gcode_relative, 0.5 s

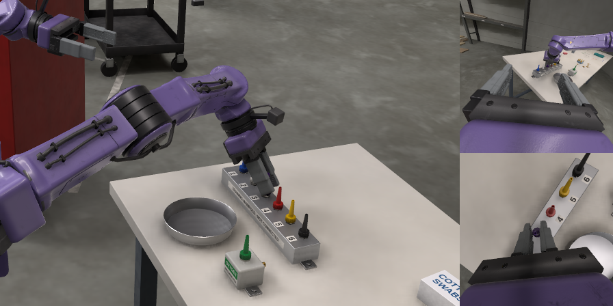R 660 -7 63, 35 -40 -85, -74 -67 1, 19. L 428 359 241, 74 -67 -11, -67 -74 0, 94. Camera -23 -1131 819, 41 78 -47, 90 -43 8

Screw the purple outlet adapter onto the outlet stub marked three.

T1 G91 G1 X0.0 Y0.1 Z0.0 A0.1 B-0.1 C-0.6 S0.0
T2 G91 G1 X-0.1 Y0.1 Z0.0
